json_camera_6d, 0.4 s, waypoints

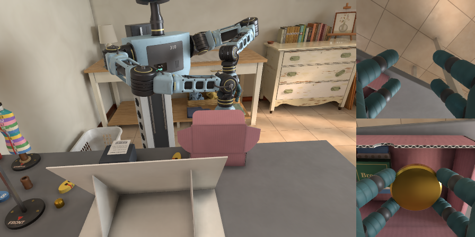R 192 69 869, 6 91 41, 100 -2 -9, 40, tips 19 -28 130, 19 29 131, -19 27 131, -19 -26 131. L 252 -91 1011, 12 92 38, 85 -30 44, 35, tips 18 25 131, 19 -26 131, -19 -25 131, -19 26 131. Base. Camera 1332, -6 -88 -47
{"right": {"position": [0.192, 0.069, 0.869], "rotation": [0.071, -0.409, 0.910, 0.996, -0.024, -0.089], "gripper": 0.040, "thumb": [0.019, -0.028, 0.130], "index": [0.019, 0.029, 0.131], "middle": [-0.019, 0.027, 0.131], "ring": [-0.019, -0.026, 0.131]}, "left": {"position": [0.252, -0.091, 1.011], "rotation": [-0.519, -0.268, 0.811, 0.846, -0.297, 0.443], "gripper": 0.035, "thumb": [0.018, 0.025, 0.131], "index": [0.019, -0.026, 0.131], "middle": [-0.019, -0.025, 0.131], "ring": [-0.019, 0.026, 0.131]}, "base": [0.000, 0.000, 0.000]}

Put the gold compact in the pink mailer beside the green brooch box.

{"right": {"position": [0.206, 0.120, 0.890], "rotation": [0.062, -0.409, 0.911, 0.996, -0.027, -0.081], "gripper": 0.026, "thumb": [0.018, -0.015, 0.127], "index": [0.019, 0.008, 0.125], "middle": [-0.018, 0.006, 0.124], "ring": [-0.018, -0.008, 0.125]}, "left": {"position": [0.252, -0.091, 1.011], "rotation": [-0.520, -0.268, 0.811, 0.846, -0.297, 0.444], "gripper": 0.035, "thumb": [0.018, 0.026, 0.131], "index": [0.019, -0.026, 0.131], "middle": [-0.019, -0.025, 0.131], "ring": [-0.019, 0.026, 0.131]}, "base": [0.000, 0.000, 0.000]}
